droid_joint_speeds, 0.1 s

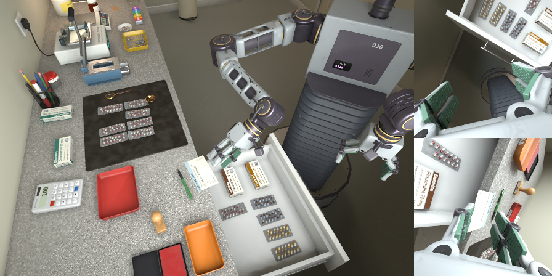R joints 79 47 -77 99 37 -93 -6, 712 -308 210, 57 -44 -69, 56 -41 73, 45. L joints 104 32 -89 91 -78 98 -121, 578 93 282, 0 0 -100, 0 -100 0, 112. Torso joints 262. Camera 1157 -110 940, -54 -30 -78, -47 88 -1

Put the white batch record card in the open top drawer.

[-0.14, 0.02, -0.31, 0.26, -0.79, 0.00, 0.40, 0.60, 0.00, 0.00, 0.00, -0.01, 0.00, 0.00, 0.00, 0.00, 0.000]
